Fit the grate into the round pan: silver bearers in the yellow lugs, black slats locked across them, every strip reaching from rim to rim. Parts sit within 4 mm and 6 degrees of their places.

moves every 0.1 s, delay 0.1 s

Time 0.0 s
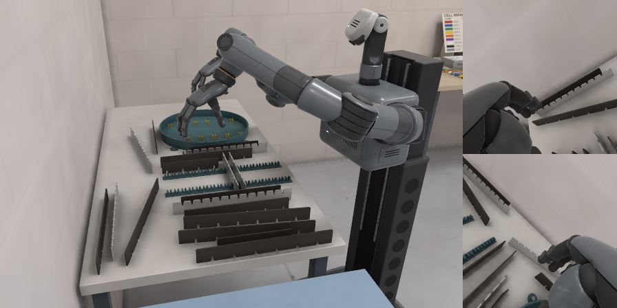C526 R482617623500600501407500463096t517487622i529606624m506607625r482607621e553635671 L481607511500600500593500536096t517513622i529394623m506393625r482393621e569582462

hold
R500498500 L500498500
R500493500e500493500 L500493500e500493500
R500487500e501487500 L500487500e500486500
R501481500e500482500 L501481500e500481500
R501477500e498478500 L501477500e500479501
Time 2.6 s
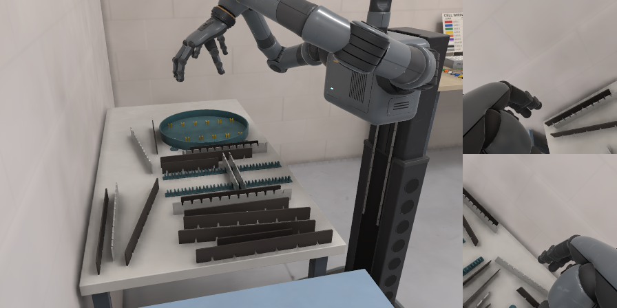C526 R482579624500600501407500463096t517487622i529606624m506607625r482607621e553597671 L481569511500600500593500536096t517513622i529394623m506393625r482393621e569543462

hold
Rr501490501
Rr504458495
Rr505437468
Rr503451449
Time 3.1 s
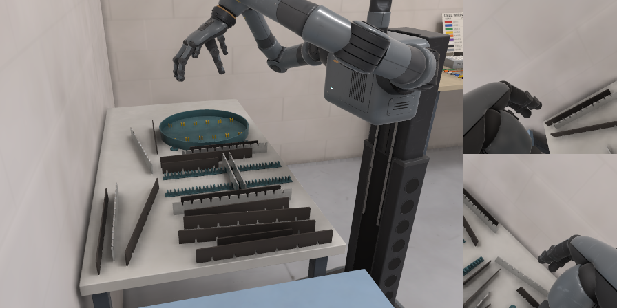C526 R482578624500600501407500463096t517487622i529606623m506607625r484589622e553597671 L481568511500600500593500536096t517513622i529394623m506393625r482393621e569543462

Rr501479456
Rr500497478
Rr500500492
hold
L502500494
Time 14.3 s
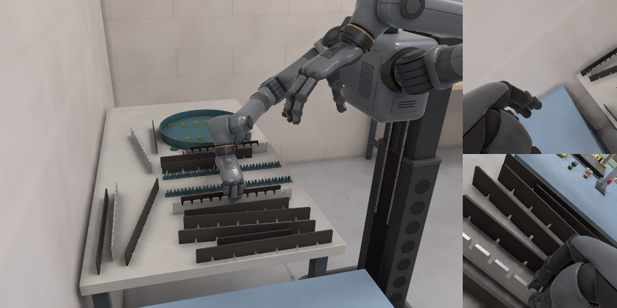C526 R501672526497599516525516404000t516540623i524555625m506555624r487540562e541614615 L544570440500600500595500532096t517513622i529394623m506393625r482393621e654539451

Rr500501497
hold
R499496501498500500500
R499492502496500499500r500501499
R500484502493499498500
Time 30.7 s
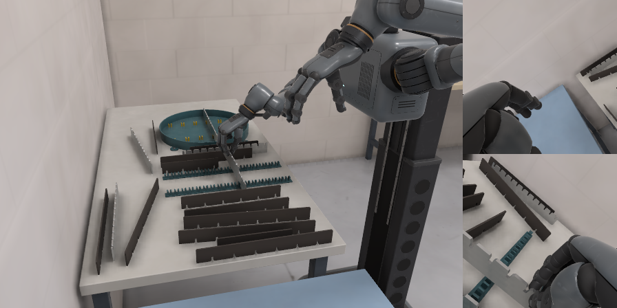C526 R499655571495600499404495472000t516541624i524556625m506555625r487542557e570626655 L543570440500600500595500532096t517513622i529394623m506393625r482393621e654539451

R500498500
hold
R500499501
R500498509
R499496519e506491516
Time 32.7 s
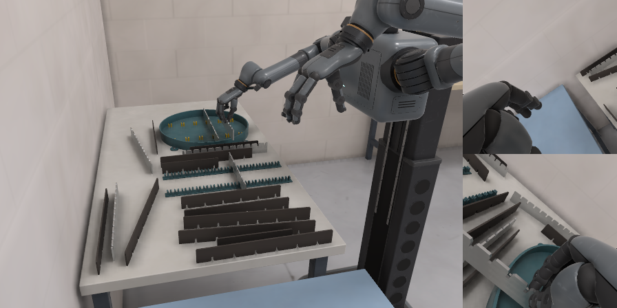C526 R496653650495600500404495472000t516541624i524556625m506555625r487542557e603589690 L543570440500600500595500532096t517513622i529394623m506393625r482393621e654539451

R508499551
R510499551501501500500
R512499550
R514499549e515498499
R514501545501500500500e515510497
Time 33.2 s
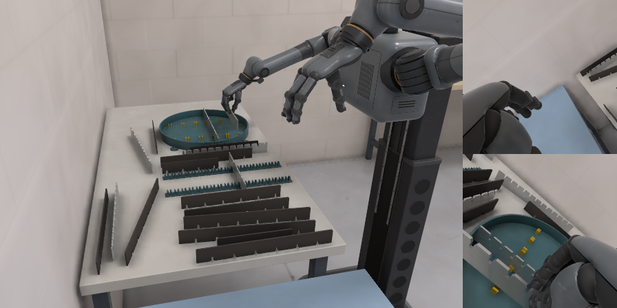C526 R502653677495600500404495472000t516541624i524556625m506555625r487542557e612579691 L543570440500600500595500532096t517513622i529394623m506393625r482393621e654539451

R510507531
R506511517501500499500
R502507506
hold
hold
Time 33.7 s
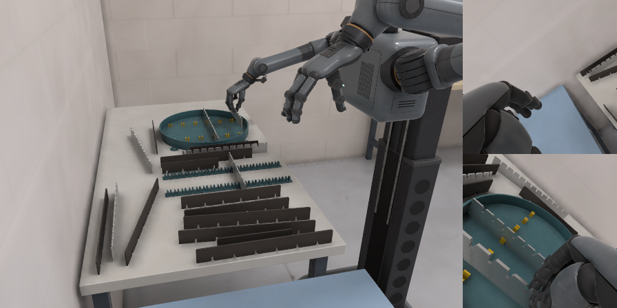C526 R506657690496600501404496472000t516541624i524556625m506555625r487542557e616583690 L543570441500600500595500532096t517513622i529394623m506393625r482393621e654538451

Rt505527488i499485493m500485492r500501500
hold
hold
R500500500
R500502498
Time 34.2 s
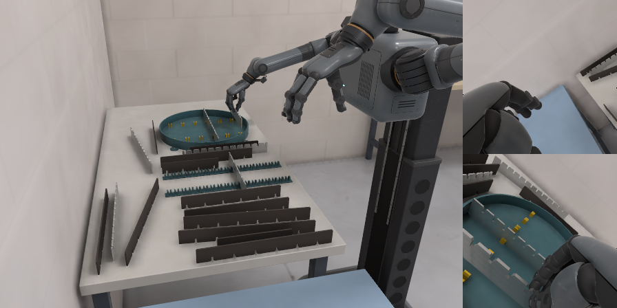C526 R506657689496600501404496472000t516541624i524556624m506555625r486543557e616583690 L543570441500600500595500532096t517513622i529394623m506393625r482393621e654538451

R499503497500500499500
R499503497
R500503499501500499500
R500504499
R500504499
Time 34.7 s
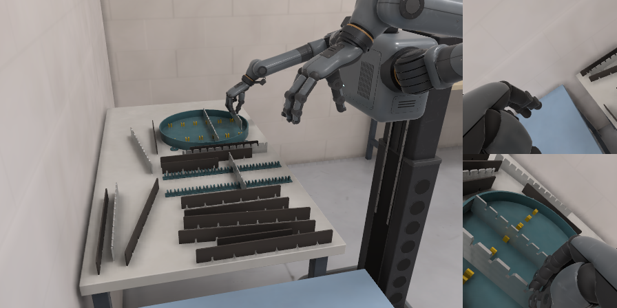C526 R505659689498600502404498472000t516541624i524556624m506555625r486543557e615583690 L543570441500600500595500532096t517513622i529394623m506393625r482393621e654538451

R501504500
R501504500
R501503500
R502503500
R502503500
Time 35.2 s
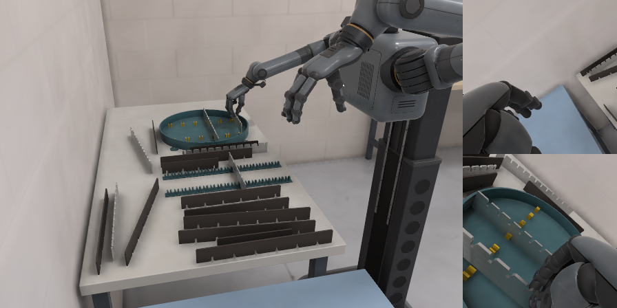C526 R506662689498600502404498472000t516541624i524556624m506555625r486543557e614584690 L543570441500600500595500532096t517513622i529394623m506393625r482393621e654538451

R502503500
R502503500
R501503500
R500503500
R500504499
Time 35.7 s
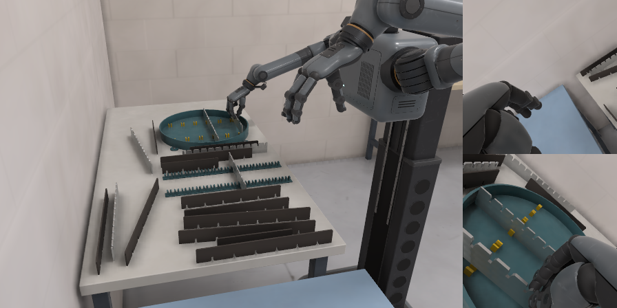C526 R506664689498600502404498473000t516541624i524556624m506555625r486543557e614585690 L543570441500600500595500532096t517513622i529394623m506393625r482393621e654538451

R501505499
R501505500
R500504500
R500504500
R500503500
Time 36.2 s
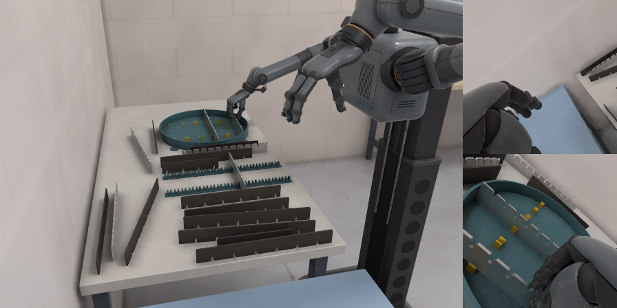C526 R506668689498600502404498472000t516541624i524556624m506555625r486543557e614587690 L543570441500600500595500532096t517513622i529394623m506393625r482393621e654538451

R500502500
R501503499
hold
hold
hold
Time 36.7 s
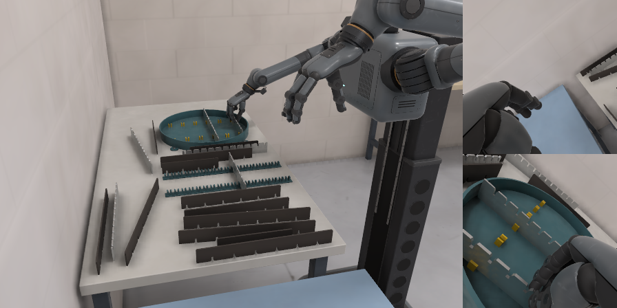C526 R506669689497600502404498472000t516541624i524556624m506555625r486543557e613588689 L544570440500600500595500532096t517513622i529394623m506393625r482393621e654538451

hold
R500501500t502514495i499492497m500492496
R499501500t500499500i500499500m500499500
Ri500501500m500501500
Rt500499500i500502500m500502500
R500501500t500499500i500502500m500502500
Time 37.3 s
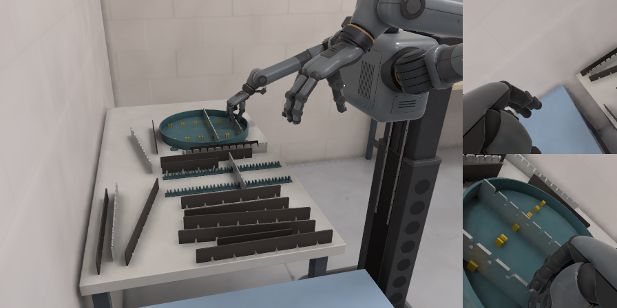C526 R506669689497600502404498472001t516538624i524557625m506556625r486543557e613588689 L544570440500600500595500532096t517513622i529394623m506393625r482393621e654538451

Rt500498500i500503500m500503500
Rt500497500
Rt500498500i500501500
R500498500t501498500i500499500r500498504
R500492500r500498506
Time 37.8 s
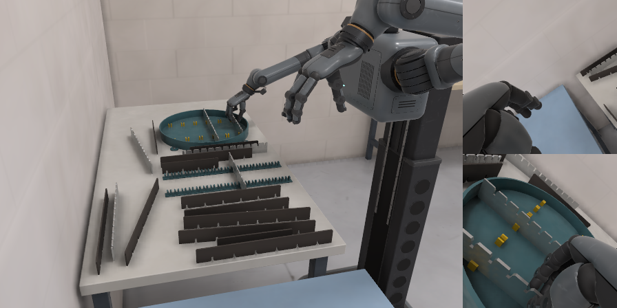C526 R506670689497600502404498473007t516535624i525560625m506559625r486543557e613588689 L544570440500600500595500532096t517513622i529394623m506393625r482393621e654538451

R500484500r500498507
R500479500r500499505
R500477499500499500500r500500504
R498478489499493500500
R496482478499485500500
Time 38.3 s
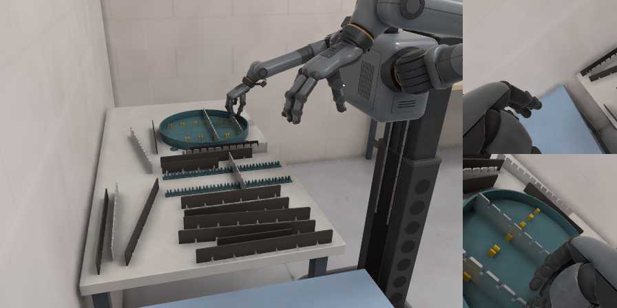C526 R506660688497600502404498471008t517534624i525559625m506559625r487540566e615584690 L544570440500600500595500532096t517513622i529394623m506393625r482393621e654538451

R494489467500479500500
R493497460499475500500e482502501
R493500456499472501500e478506500
R493500456499472501500e475508499
R493500456498472500500e472510498
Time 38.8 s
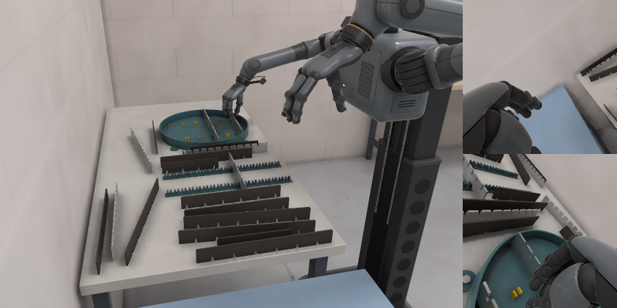C526 R503656670496600500423497436008t517534624i525559625m506559625r487540567e608584691 L543570440500600500595500532096t517513622i529394623m506393625r482393621e654538451

R493500456498472500500e468512496
R492500456498473500500e468512494
R492500456498473500500
R493500456498472500500
R493500456499472500500
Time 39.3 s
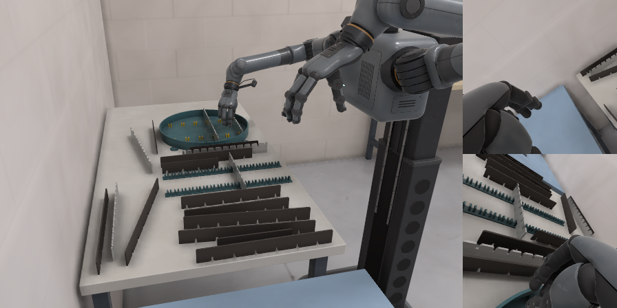C526 R499656646497600496466495406008t517534624i525559625m506559625r487540567e591590688 L544570440500600500595500532096t517513622i529394623m506393625r482393621e654538451

R493499456499473500500
R493500457499474500500
R494504462499476500500
R495509469499480500500
R498513482499489500500
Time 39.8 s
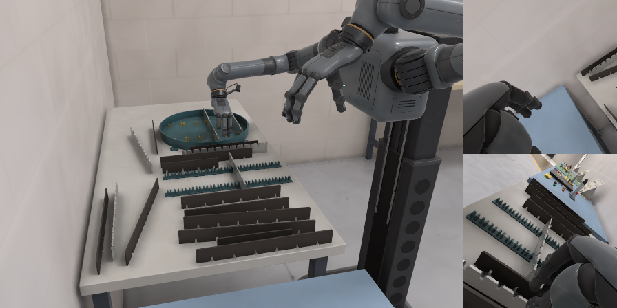C526 R495657621501600493520493402008t517534624i525559625m506559625r487540567e570600677 L543570440500600500595500532096t517513622i529394623m506393625r482393621e654538451

R500514494
R501509500
hold
hold
hold
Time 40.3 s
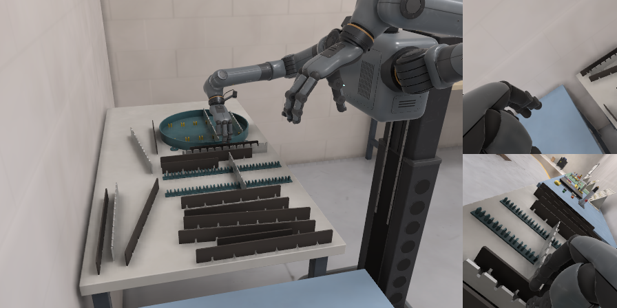C526 R495662619502600493526493404008t517534624i525559625m506559625r487540567e566604673 L544570441500600500595500532096t517513622i529394623m506393625r482393621e654538451

R500505500
R500509500
R500511500
R500510500
R500509500
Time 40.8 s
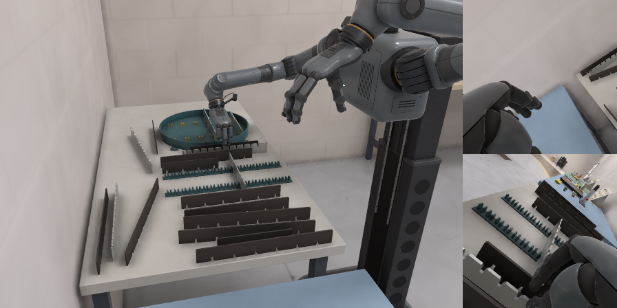C526 R495666618502600493526493404008t517534624i525559625m506559625r487540567e567606672 L544570440500600500595500532096t517513622i529394623m506393625r482393621e654538451

R500508500
R501508500
R501507500
hold
hold
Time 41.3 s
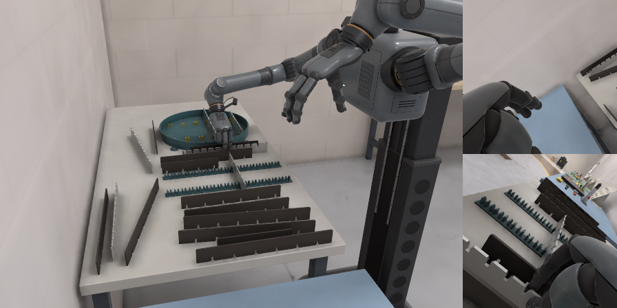C526 R495670619502600493526493404008t517534624i525559625m506559625r487540567e567607671 L543570440500600500595500532096t517513622i529394623m506393625r482393621e654538451

hold
R500500500
Rt500505499i500497500m500496499
Rt500507499i500495500m500494499
Ri500495500m500494500
Rt500499500i500499500m500498500
Rt501510497i500495498m500496498r500500499
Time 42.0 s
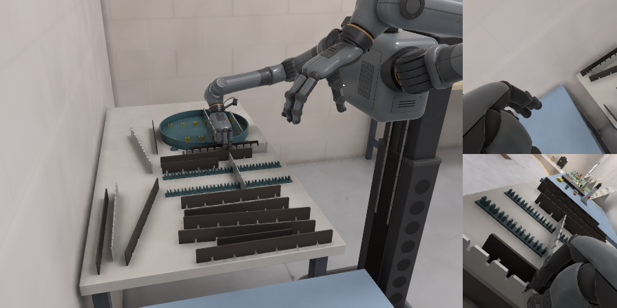C526 R495670619502600493526493404001t517538624i524556625m506555625r487540567e567607671 L544570440500600500595500532096t517513622i529394623m506393625r482393621e654538451

Rt503521492i499491496m500492495r500500497
Rt504529487i499487494m500488493
Rt504527487r500500497
Rt504527487i499486494m500487493r500500497
Rr500500497
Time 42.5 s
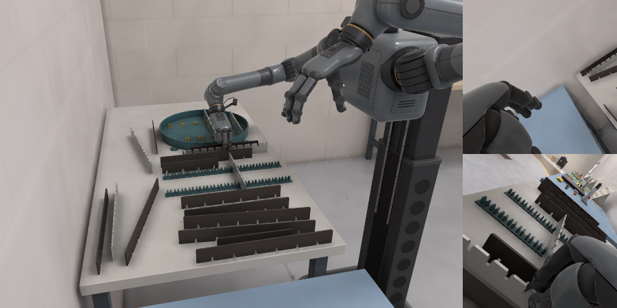C526 R495671619502600493526493404000t517540623i524555624m506554624r487540564e567608671 L543570440500600500595500532096t517513622i529394623m506393625r482393621e654538451

Rr500500497
hold
Rr500501497
R500497500
R500493500
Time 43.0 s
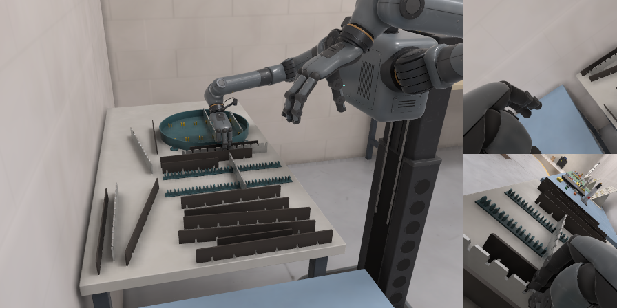C526 R495670619502600493526493404000t517540623i524555624m506554624r487541558e567608671 L543570440500600500595500532096t517513622i529394623m506393625r482393621e654538451

R500485501500499500500r500501499
R500478501
R500472500499499500500
R500471500
R500475500
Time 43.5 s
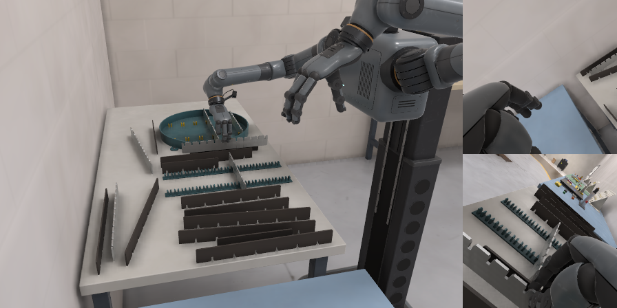C526 R495660619502600493527492404000t517540623i524555624m506554624r487542557e567605673 L543570440500600500595500532096t517513622i529394623m506393625r482393621e654538451

R500480500
R500488500
R500495500
hold
hold
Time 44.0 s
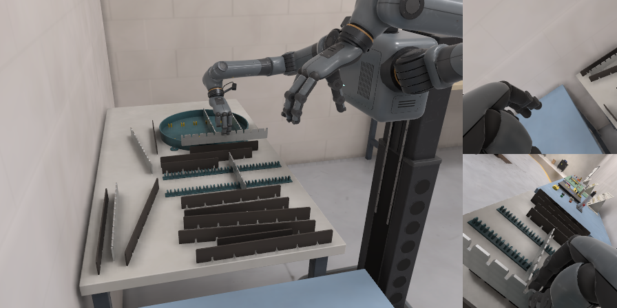C526 R495654619502600492527492404000t517540623i524555624m506554624r487542557e566602674 L543570440500600500595500532096t517513622i529394623m506393625r482393621e654538451

R500498509500505500500
R500498518500512500500e513491513
R500498524500516500500
R499497527500517500500
R499497528500518500500
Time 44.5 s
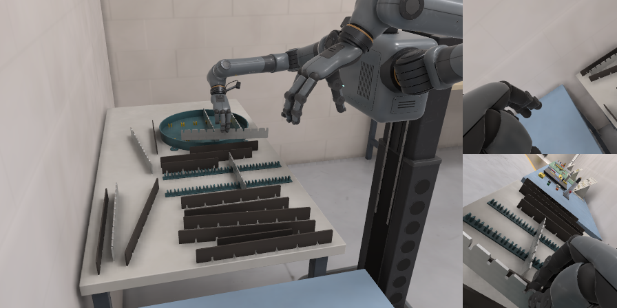C526 R494654627501600492509492401000t517540623i524555624m506554624r487542557e571599679 L543570440500600500595500532096t517513622i529394623m506393625r482393621e654539451

R499498527500518500500
R499499527500518500500
R499499527500518500500
R499498527500518500500e519488509
R499498528500518500500e519486509
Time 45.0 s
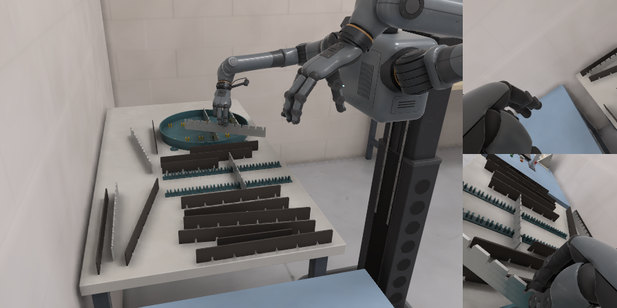C526 R493654640498600492478492403000t517540623i524555624m506554624r487542557e583594685 L543570440500600500595500532096t517513622i529394623m506393625r482393621e654539451

R499499527500518500500
R500499527500518500500
R499498527501518500500
R499498527501518500500
R499498527500518500500
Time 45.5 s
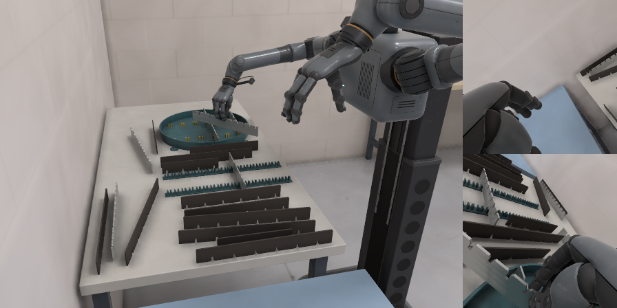C526 R493654655495600493446491416000t517540623i524555624m506554624r487542557e592589689 L543570441500600500595500532096t517513622i529394623m506393625r482393621e654539451

R499498527500518500500e513488504
R499498527500519500500
R499499527501518500500
R499499527501518500500
R499498527500518500500
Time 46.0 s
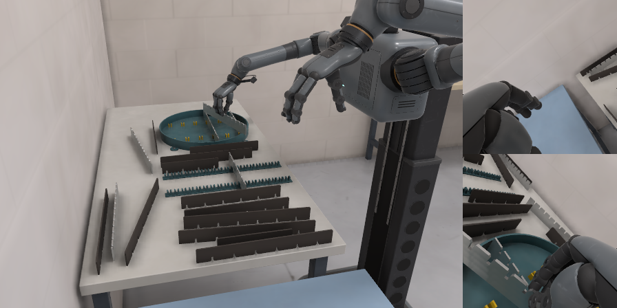C526 R492654670493600495421491440000t517540623i524555624m506554624r487542557e599584690 L543570441500600500595500532096t517513622i529394623m506393625r482393621e654539451

R499498527500518500500
R499500525501517500500e502485502
R500506519501514500500
R500510512500509500500
R500507506500504501500
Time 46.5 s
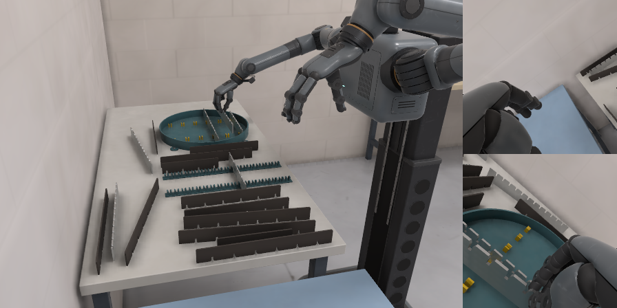C526 R491656685492600497405492470000t517540623i524555624m506554624r487542557e601578691 L543570441500600500595500532096t517513622i529394623m506393625r482393621e654539451

hold
hold
hold
hold
hold
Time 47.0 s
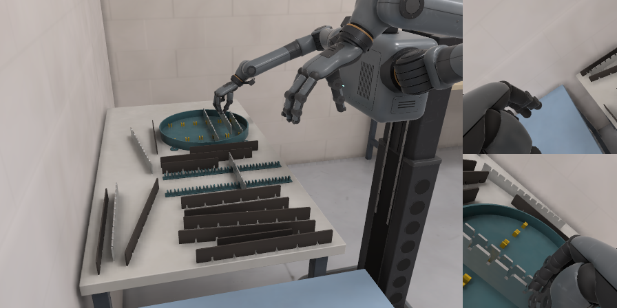C526 R491657686491600498405491472000t517540623i524555624m506554624r487542557e601579691 L543570441500600500595500532096t517513622i529394623m506393625r482393621e654539451

R500501500500501500500
R501502500499501501500
R501502500
R501503500
R500503499
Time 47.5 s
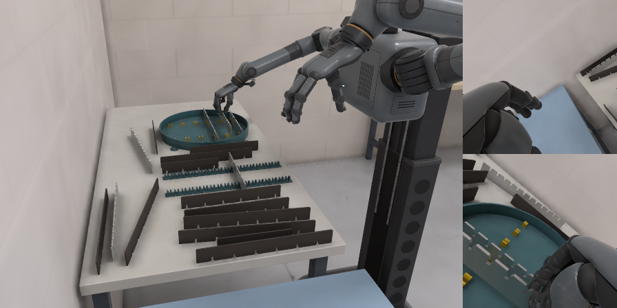C526 R491659686490599497404490472000t517540623i524555624m506554624r487542557e602580691 L543570441500600500595500532096t517513622i529394623m506393625r482393621e654539451

R500503499
R500503500
R501503500
R502503500
R502502500
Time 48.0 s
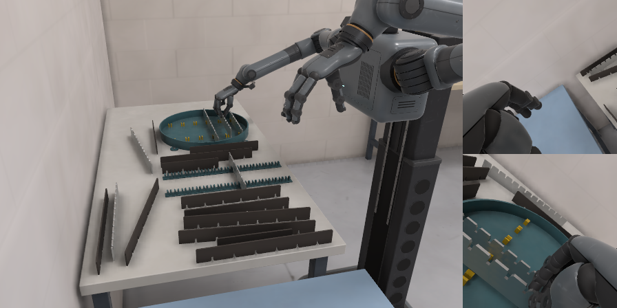C526 R491661686490599497404490472000t517540623i524555624m506554624r487542557e601581691 L543570441500600500595500532096t517513622i529394623m506393625r482393621e654539451

R501502500
R501502500
R501503499
R501504499
R501504500
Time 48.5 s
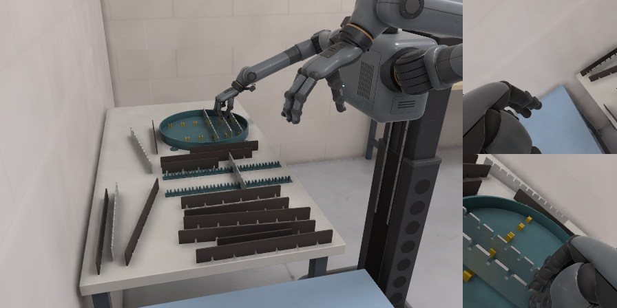C526 R492664686490599497404490472000t517540623i524555624m506554624r487542557e601583691 L543570441500600500595500532096t517513622i529394623m506393625r482393621e654539451

R500504500
R500504500
R500503499
R501503499t505526488i499485494m500486492r500501499
R501503499
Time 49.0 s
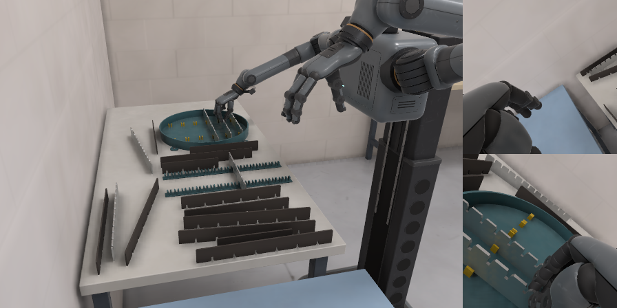C526 R491667686490599497404490472000t517540623i524555624m506554624r486542557e600585690 L543570441500600500595500532096t517513622i529394623m506393625r482393621e654539451

R500502500
R500502500
hold
hold
R500501500t503520492i499489496m500490495
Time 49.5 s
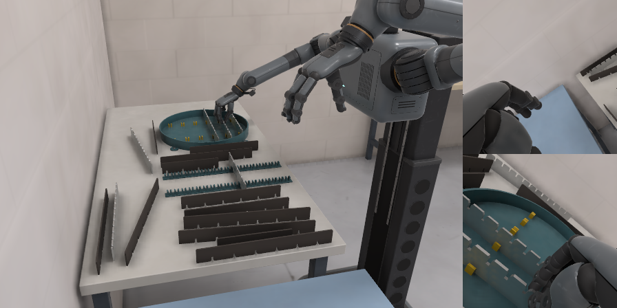C526 R491669686490599497404490472000t517540623i524555625m506554624r486543556e600586690 L543570441500600500595500532096t517513622i529394623m506393625r482393621e654539451

Rt501507498i500496499m500496499
Rt500499500i500501500m500501500
R500501500t500499500i500501500m500501500
Rt500499499i500502499m500502499
Rt500498500i500502500m500502500
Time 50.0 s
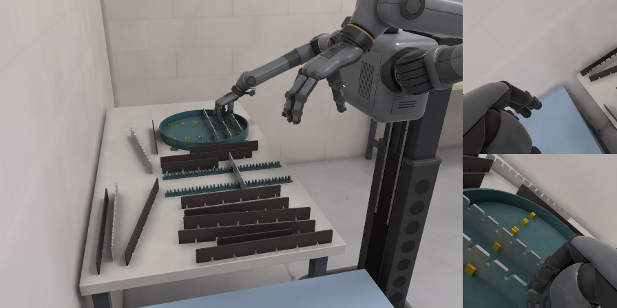C526 R491669686490599497404490472002t517537624i524557625m506556625r486543556e600586690 L544570440500600500595500532096t517513622i529394623m506393625r482393621e654539451

Rt500496500i500505500m500504500r500499502
Rt500496500i500503500m500504500r500498505
Rr500497506
R500498500r500498506
R500491500r500499505
